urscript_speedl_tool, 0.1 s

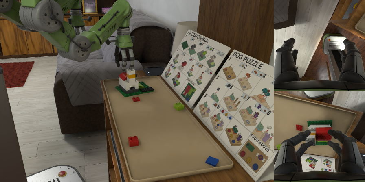R -60 382 1159, 1 100 -1, -43 1 90, 46, tips 19 -31 146, 18 31 147, -18 31 146, -18 -29 146. L -332 334 1443, 0 100 0, 56 0 -83, 126, tips 18 74 147, 18 -74 147, -18 -74 147, -18 74 147. Base. Camera 523, 0 41 91, 100 0 0

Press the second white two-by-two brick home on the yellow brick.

speedl(in_tool([0.004, 0.000, -0.013, 0.00, 0.00, 0.00]), a=5) # right
rq_move(163) # right
set_thumb([0.000, 0.000, 0.000]) # right
set_index([0.000, 0.000, 0.000]) # right
set_middle([0.000, 0.000, 0.000]) # right
set_ring([0.000, -0.012, 0.009]) # right
speedl(in_tool([0.000, 0.000, 0.000, 0.00, 0.00, 0.00]), a=5) # left
rq_move(0) # left
set_thumb([0.000, 0.000, 0.000]) # left
set_index([0.000, 0.000, 0.000]) # left
set_middle([0.000, 0.000, 0.000]) # left
set_ring([0.000, 0.000, 0.000]) # left
set_base([0.000, 0.000, 0.00])
